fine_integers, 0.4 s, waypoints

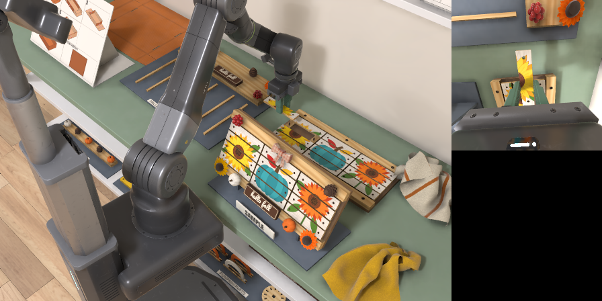R 593 118 86, 0 0 -100, 99 13 0, 27. Base. Camera -300 -776 1229, 40 55 -73, 79 -61 -2
59255,11831,8593,20667,23594,-15,2687,0,0,0

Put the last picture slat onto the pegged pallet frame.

60550,4839,7421,20978,23296,-8,0,0,0,0
